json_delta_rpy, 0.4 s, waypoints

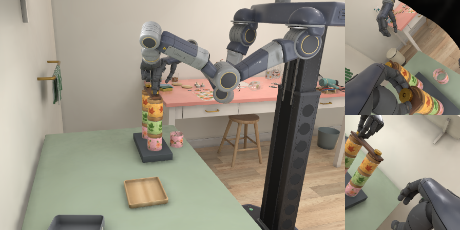R 465 -269 1045, 39 18 -90, 83 36 43, 40, tips 15 19 124, 24 74 125, 6 74 125, -10 40 66, -22 39 59. L 581 56 1072, 0 0 -100, 24 97 0, 23, tips 14 -27 124, 24 -66 125, 6 -65 125, -10 -41 57, -22 -41 52. Base. Camera 838 1118 1344, -28 -91 -32, -96 28 3

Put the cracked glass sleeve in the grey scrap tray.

{"right": {"position": {"x": -0.9, "y": 0.3, "z": 0.7}, "thumb": {"thumb_x": -0.2, "thumb_y": -0.1, "thumb_z": 0.0}, "index": {"index_x": 0.0, "index_y": 0.1, "index_z": 0.0}, "middle": {"middle_x": 0.0, "middle_y": -0.4, "middle_z": -0.1}, "ring": {"ring_x": 0.0, "ring_y": 0.0, "ring_z": 0.2}, "little": {"little_x": 0.2, "little_y": -0.2, "little_z": 0.1}}, "left": {"position": {"x": -1.3, "y": 1.2, "z": 3.7}, "rotation": {"roll": 0.5, "pitch": -0.3, "yaw": 41.2}, "grip": 0.33, "thumb": {"thumb_x": 0.8, "thumb_y": 3.7, "thumb_z": 0.0}, "index": {"index_x": -0.1, "index_y": -4.7, "index_z": -0.2}, "middle": {"middle_x": 0.1, "middle_y": -5.2, "middle_z": 0.0}, "ring": {"ring_x": 0.9, "ring_y": 0.8, "ring_z": 0.9}, "little": {"little_x": 0.7, "little_y": 0.5, "little_z": 0.3}}}
